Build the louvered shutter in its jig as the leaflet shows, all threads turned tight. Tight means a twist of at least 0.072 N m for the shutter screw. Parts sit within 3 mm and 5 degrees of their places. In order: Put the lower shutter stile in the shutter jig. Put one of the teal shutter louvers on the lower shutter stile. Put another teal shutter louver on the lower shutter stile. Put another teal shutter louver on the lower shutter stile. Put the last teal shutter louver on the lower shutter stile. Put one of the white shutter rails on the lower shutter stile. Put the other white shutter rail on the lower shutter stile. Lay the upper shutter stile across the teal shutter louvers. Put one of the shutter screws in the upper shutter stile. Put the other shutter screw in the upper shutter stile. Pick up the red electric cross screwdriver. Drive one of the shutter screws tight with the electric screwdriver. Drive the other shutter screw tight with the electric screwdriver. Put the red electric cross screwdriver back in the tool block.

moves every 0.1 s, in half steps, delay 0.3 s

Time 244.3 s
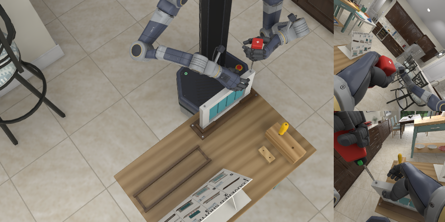C565 R555882460556570544562500421048t515516624i521578625m504578625r487578622l472581609e442870492 L555837470402511518518501598004t515468622i520445624m505453621r487449619l473434608e597898528

R500516502
L500498502
hold
hold
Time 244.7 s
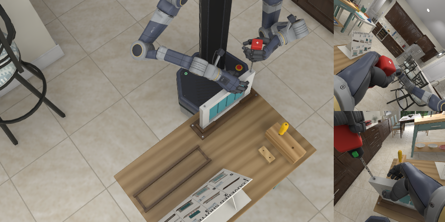C565 R555889461556570544562500421048t515516624i521578625m504578625r487578622l472581609e443873495 L555838471402511518518501598004t515468622i520445624m505453621r487449619l473434608e597899529

Rt500505500i500496500m500496500r500495500l500497500
Rt500513500i500488500m500488500r500487500l500489500
Rm500488500
Rt500511500i500488500m500488500r500488499l500489500
Rt501502500i500499500m500499500r500496499l500493500
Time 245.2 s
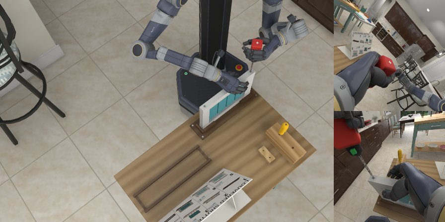C565 R555889461556570544562500421046t515516624i521578625m504578625r487578622l472581609e443873495 L555838470402511518518501598004t515468622i520445624m505453621r487449619l473434608e597899529

Rt501512496i499495498m500498498r500497499l500495500
Rt503525490i499490496m500496497r500497499
Rt504531487i499485495m500492497r501495499
Rt503529488l501497499
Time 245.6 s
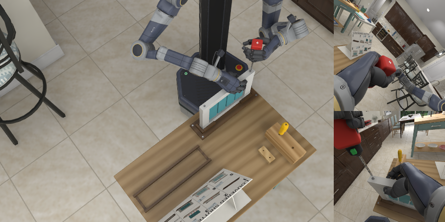C565 R555889460556570544562500421024t515527625i521565625m504565626r487565622l472567610e443873495 L555838470402511518518501598004t515468622i520445624m505453621r487449619l473434608e597899529

R500502502t503529488i500484495m501491497r501494498l501496499 Lt500483495r501502500l500501500
R498504502
R498504502l500498500
hold
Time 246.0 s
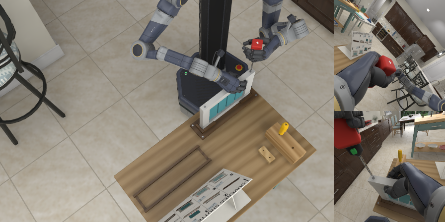C565 R555889461556571544562500421021t515530623i521565625m504566625r488566622l472566610e443873495 L555838470402511518518501598004t515468622i520445624m505453621r487449619l473434608e597899529

hold
L500500502500500500500
Rl500497499 L498502504
L498502504
L500502502
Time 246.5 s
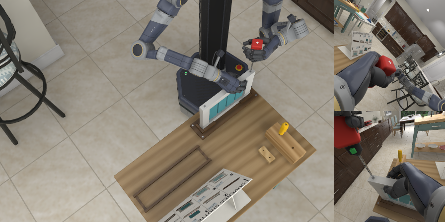C565 R555890460556570544562499421020t516530624i522565625m505565625r488565622l472565609e443873496 L555838470402511518518501598004t515468622i520445624m505453621r488448620l472434608e597899529

L500504502
L500506502
L500504502
L500502502
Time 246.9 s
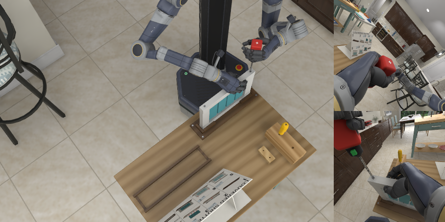C565 R555890460556570544562499421020t516530624i522565625m505565625r488565622l472565609e443873496 L555839471402511518518501598004t515468622i520445624m505453621r488448620l472434608e596899530

hold
hold
L500504502
L500508502
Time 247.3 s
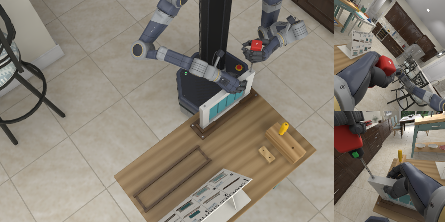C565 R555890460556570544562499421020t516530624i522565625m505565625r488565622l472565609e443873496 L555840471402511518518501598004t515468622i520445624m505453621r488448620l473434608e596899532

L500508502
R500504502
hold
hold
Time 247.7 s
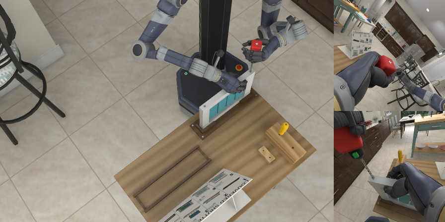C565 R555890461556570544562499421020t516530624i522565625m505565625r488565622l472565609e443873496 L555841471402511518518502598004t516468622i520445624m505453621r488448620l473434608e596899532

hold
hold
hold
Lt499484495r500503498l501502500
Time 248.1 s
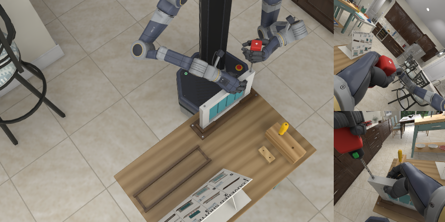C565 R555890460556570543562499421020t516530624i522565625m505565625r488565622l473565609e443874496 L555841471402512518518502598004t516468622i520445624m505453621r488448620l473434608e596899532

L502506500
Rt501529488
L500506502
L500506502r500501500
